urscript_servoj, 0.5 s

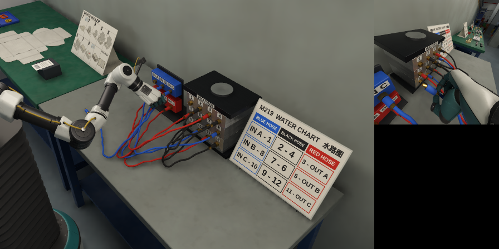R joints 17 60 96 17 -97 110, 439 -651 1052, 43 -12 -90, -28 -96 0, 0, tips 17 35 106, 19 56 108, 6 46 62, -10 44 56, -22 42 50. Torso joints 363. Base. Camera -759 -1203 2010, 73 25 -64, 34 -94 1
servoj([0.2922, 1.0512, 1.6683, 0.3017, -1.6843, 1.9271])
rq_move(254)
set_thumb([0.017, 0.035, 0.106])
set_index([0.019, 0.056, 0.108])
set_middle([0.006, 0.046, 0.062])
set_ring([-0.010, 0.044, 0.056])
set_little([-0.022, 0.042, 0.050])
set_torso([0.363])
set_base([0.000, 0.000, 0.0000])

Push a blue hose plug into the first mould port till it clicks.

servoj([0.2929, 1.0551, 1.6639, 0.3092, -1.6796, 1.9277])
rq_move(255)
set_thumb([0.018, 0.045, 0.102])
set_index([0.020, 0.048, 0.104])
set_middle([0.006, 0.045, 0.062])
set_ring([-0.010, 0.043, 0.056])
set_base([-0.003, -0.009, -0.0221])
